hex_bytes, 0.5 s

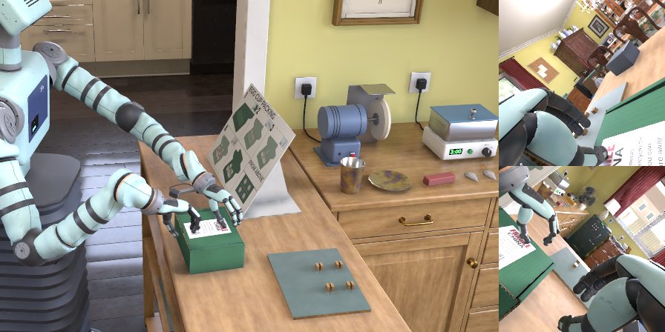R -113 940 1466, 24 97 9, 92 -26 31, 30, tips 13 18 105, 18 60 105, 3 61 106. L -3 1009 1619, 39 87 -31, -68 49 54, 28, tips 17 -20 104, 18 -61 105, 3 -60 106. Base. Camera 1106, 2 46 89, 100 -5 0

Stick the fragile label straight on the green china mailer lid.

8038027FF8067FD7FCA0D80080080080080080080080080082F9E36F87F680B7F78D07D780C7F4800800800800800800800800800
